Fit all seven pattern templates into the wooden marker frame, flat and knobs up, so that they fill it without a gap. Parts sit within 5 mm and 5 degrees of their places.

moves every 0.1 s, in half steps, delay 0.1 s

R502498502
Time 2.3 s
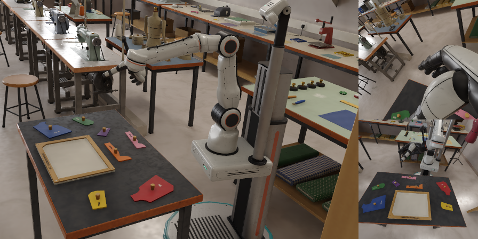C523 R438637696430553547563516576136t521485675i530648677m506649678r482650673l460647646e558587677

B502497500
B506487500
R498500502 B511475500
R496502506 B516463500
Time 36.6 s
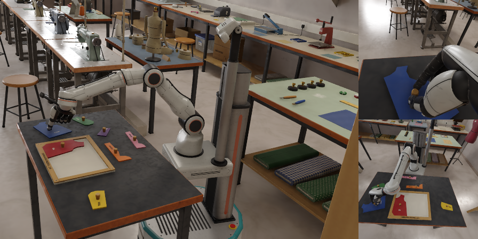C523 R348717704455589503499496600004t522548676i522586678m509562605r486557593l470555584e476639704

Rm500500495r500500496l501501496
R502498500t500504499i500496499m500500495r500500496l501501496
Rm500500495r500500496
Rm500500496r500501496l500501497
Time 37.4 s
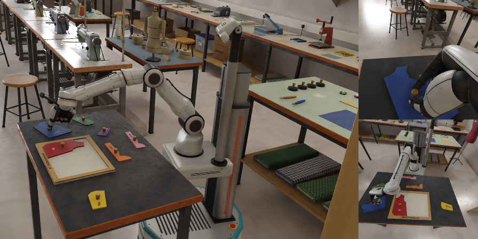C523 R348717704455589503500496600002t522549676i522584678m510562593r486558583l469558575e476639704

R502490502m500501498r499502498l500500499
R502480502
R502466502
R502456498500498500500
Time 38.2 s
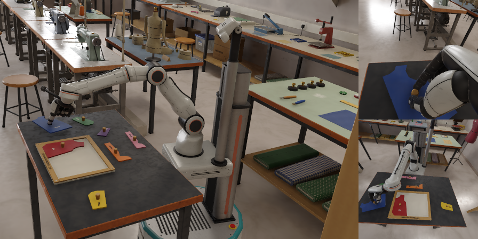C523 R351707698455589500492496600003t521549676i522584678m510563591r485560581l469558574e483633704

R552480425500466502500
R556492419498464500500
R556498419498464498500
R558498419500462498500
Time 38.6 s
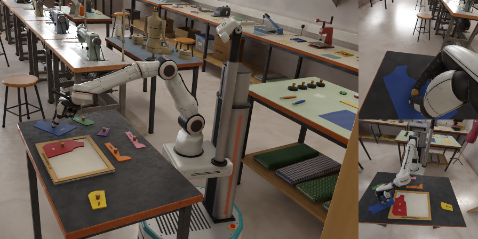C523 R362704681456589488467496594003t521549676i522584678m510563591r485560581l469558574e496626705

R562498417500462500500
R560496419498464500500
R562496419498464498500
R564496423498464498500
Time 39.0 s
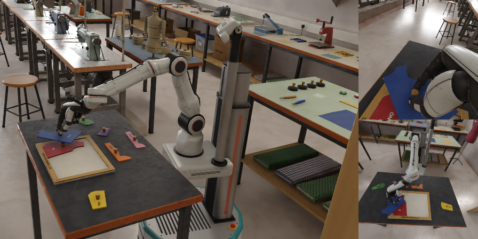C523 R375704662461589477442495581003t521549676i522584678m510563591r485560581l469558574e507621707

R566496423498464500500
R566496425498464500500
R570496424498462498500
R570496428498464498500
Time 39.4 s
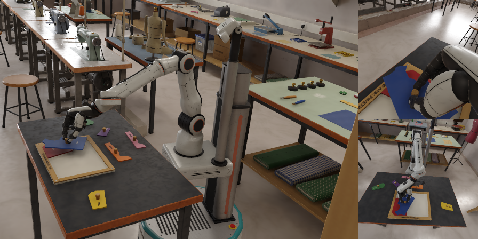C523 R390704644468589468422495563003t521549676i522584678m510563591r485560581l469558574e515619711

R570496428498464498500t501504499
R570498432498464500500
R565498439498468500500
R555502453498474498500
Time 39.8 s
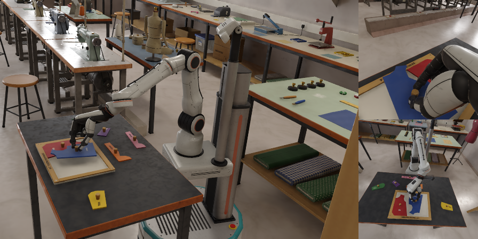C523 R406704627478589461409495540003t521549676i522584678m510563591r485560581l469558574e521617713

R540510466498480498500
R525518477498486498500
R513526489498492498500
R504526498
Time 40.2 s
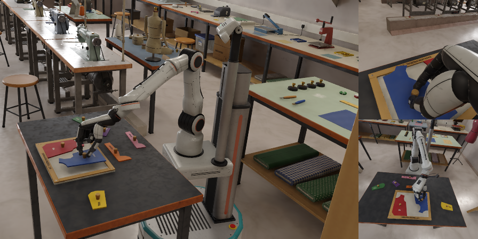C523 R414707620484589458404496528003t521549676i522584678m510563591r485560581l469558574e521617713

R502516504
hold
hold
hold
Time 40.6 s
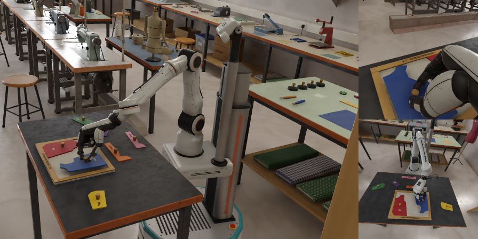C523 R414711620484589457404496527003t521549676i522584678m510563591r485560581l469558574e521617713

hold
R500498502
R498502502504500500500
R498508502508502498500
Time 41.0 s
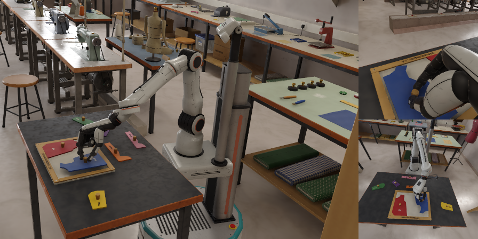C523 R414711620484590458404496527003t521549676i522584678m510563591r485560581l469558574e521618713

R500510500508502498500
R500510500
R500506502
R502506502
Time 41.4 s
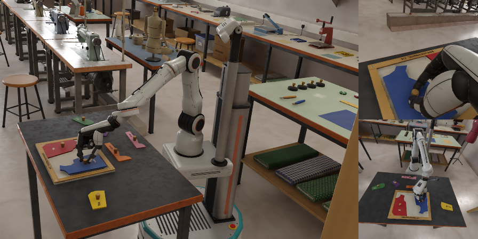C523 R413714620485591462404496528003t521549676i522584678m510563591r485560581l469558574e519618711

R504504502
R508502500
R512498499
R512498499
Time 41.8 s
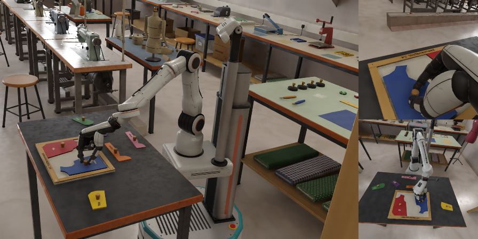C523 R415715620485591462404496528003t521549676i522584678m510563591r485560581l469558574e519618711

R508498500
R504500502
R502500502
hold
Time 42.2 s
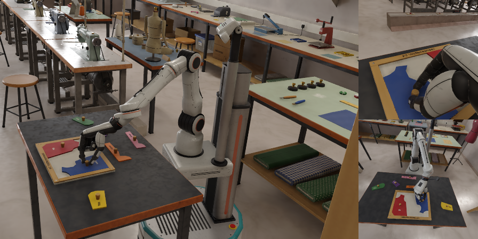C523 R416715619485591462404496528003t521549676i522584678m510563591r485560581l469558574e520618711

hold
Ri500497499
R500496502t500501500i500499500
Rt500499500i500501500
Rt500499500i500501500
R502496502t500498500i500502500
Rt500497500i499502500
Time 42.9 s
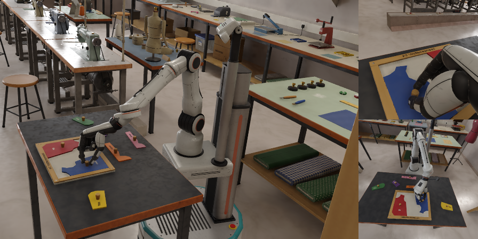C523 R416715619485591462404496528005t521548676i522586678m510563591r485560581l469558574e520618711

Rt500494500i499506500m500499502r500499502l500499502
Rt500488500i499511500m500497505l500500504
Rt500489501i499511500m500496506r500498509l500500505
Ri500507500m499500509l500500504
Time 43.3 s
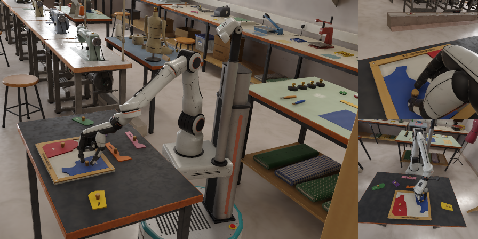C523 R416715619485591462404496528018t521539676i521595678m510561595r486559584l468558577e520618711

Rr500499506
Rm499502505r500500503l502498505
Rm500500503r500500503
R500498504m500501503
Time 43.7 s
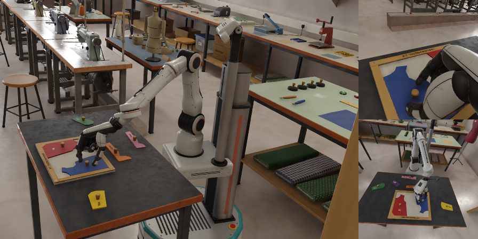C523 R416715619485591462404496528025t521534677i522600678m509561603r486557592l469556583e520618711

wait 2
Rm500500501
hold
R500496502
R500492502
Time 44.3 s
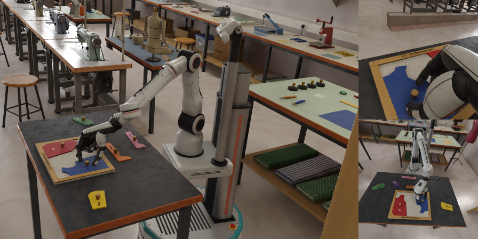C523 R416715620485591462404496528025t521534677i522600678m509562605r486557593l470556584e520618711

R500480502
R502466502
R504464506500496498500
R507472512500490498500
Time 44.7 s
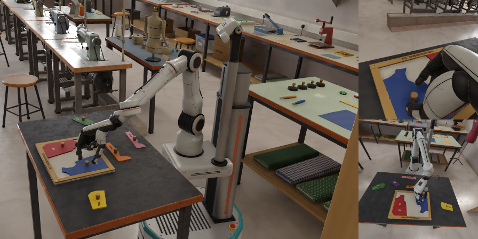C523 R416710620485591462404496528025t521534677i522600678m509562605r486557593l470556584e521617713

R511478523500482500500
R518478531500474500500
R520482535500470500500
R518490535498470500500
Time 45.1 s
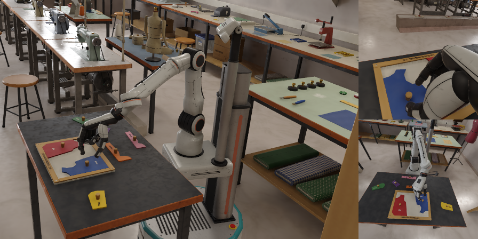C523 R419705624491591460401496513025t521534677i522600678m509562605r486557593l470556584e527616721

R516496531498472500500
R513498527500476500500
R513500525500480500500
R513500523500482500500
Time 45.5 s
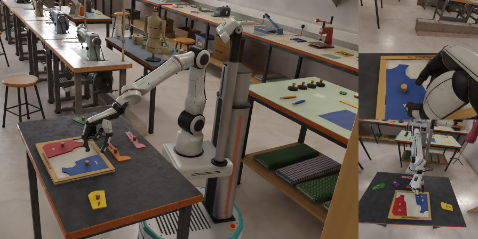C523 R423705630499591459400496492025t521534677i522600678m509562605r486557593l470556584e532616725

R511498523500482500500
R511498521500482498500
R511500521500482498500
R511498521500482500500
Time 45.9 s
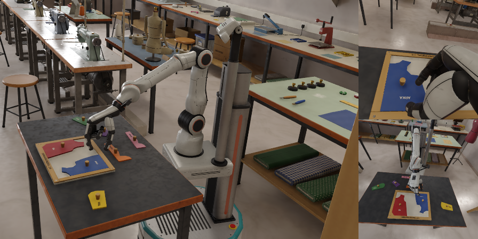C523 R426705635506591459403496477025t521534677i522600678m509562605r486557593l470556584e535616727

R513498523500480500500
R515500525500478500500
R515500527500476498500
R517500529500474498500
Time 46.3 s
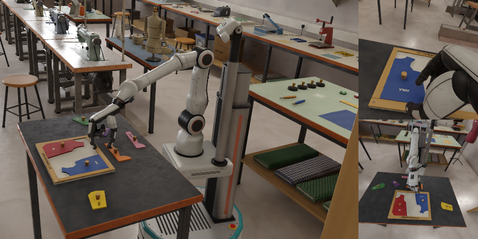C523 R429705639511591461407496464025t521534677i522600678m509562605r486557593l470556584e537616727

R518500533500470500500
R522500535500466500500
R522500537500464498500
R522502537500462498500
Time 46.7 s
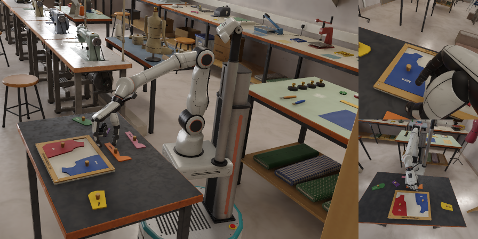C523 R434705646520591464418495444025t521534677i522600678m509562605r486557593l470556584e537616726

R522506537500464498500
R518510531500470496500
R515514525500476496500
R511518517502484498500
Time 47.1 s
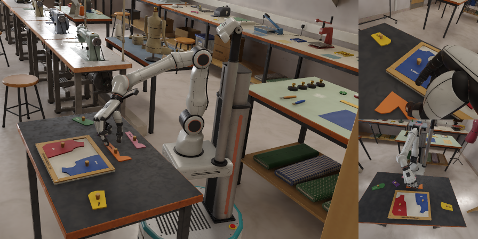C523 R439706653528591469434495425025t521534677i522600678m509562605r486557593l470556584e532616725

R507514510502490498500
R504508506
hold
hold
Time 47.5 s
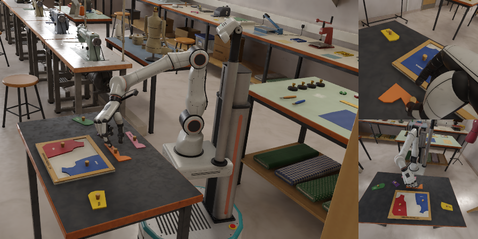C523 R440709655531591471438496421025t521534677i522600678m509562605r486557593l470556584e530616724

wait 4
R500500500
hold
hold
hold
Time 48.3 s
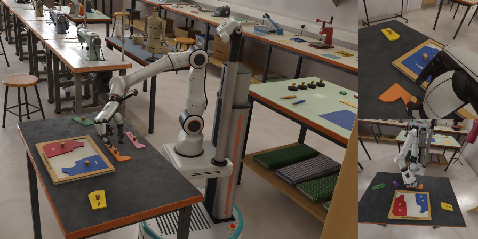C523 R440709655531591472438496421025t521534677i522600678m509562605r486557593l470556584e530616724

R502514502t501502500
R502530502t501505499i500496499m500500498r500500498l500500499
R502534502t500503500i500498500m500501500r500500501l500499500
R500528502500500500500t500507500i500493500m500500501r500500501
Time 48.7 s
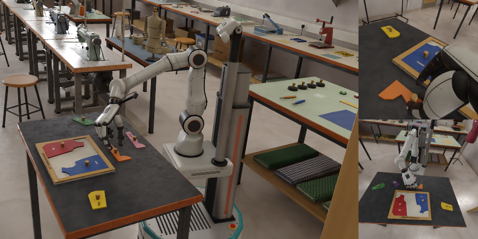C523 R440714655531591472438496421021t522538676i522598678m509562604r486557593l470556584e528616724

R502520502t500510500i500490500
R502512500t500511500i500489500
Rt500510500i501489500
Rt500501500i500498500m500500499r500500499
